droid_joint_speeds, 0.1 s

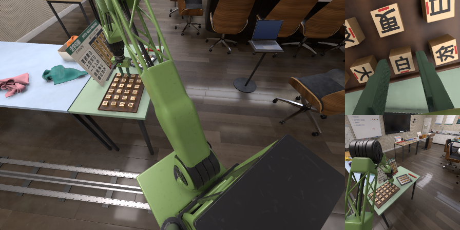R joints 2 42 104 0 34 40, 851 -24 25, 0 0 -100, 67 75 0, 37. Torso joints 539. Base. Camera -1 154 669, 47 -33 -82, -57 -82 0

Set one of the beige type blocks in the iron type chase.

[0.00, 0.03, 0.01, 0.00, -0.04, 0.00, 0.65, 0.000, 0.000, 0.000, 0.00]
